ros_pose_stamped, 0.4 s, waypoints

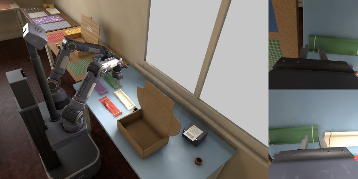R 542 6 43, 0 0 -100, 1 -100 0, 34. L 539 210 43, 0 0 -100, 1 -100 0, 34. Base. Camera -148 -1155 1070, 47 62 -63, 81 -58 3
right_pose: {position: {x: 0.5420, y: 0.0057, z: 0.0426}, orientation: {x: 1.000, y: 0.004, z: -0.001, w: 0.000}}
right_gripper: {position: 0.0338}
left_pose: {position: {x: 0.5395, y: 0.2103, z: 0.0429}, orientation: {x: -1.000, y: -0.004, z: 0.002, w: 0.000}}
left_gripper: {position: 0.0338}
base: {forward: 0.0000, left: 0.0000, turn_left: 0.000}

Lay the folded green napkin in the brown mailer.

right_pose: {position: {x: 0.5419, y: 0.0066, z: 0.0112}, orientation: {x: 1.000, y: 0.003, z: -0.001, w: 0.000}}
left_pose: {position: {x: 0.5405, y: 0.2079, z: 0.0115}, orientation: {x: -1.000, y: -0.004, z: 0.002, w: 0.000}}
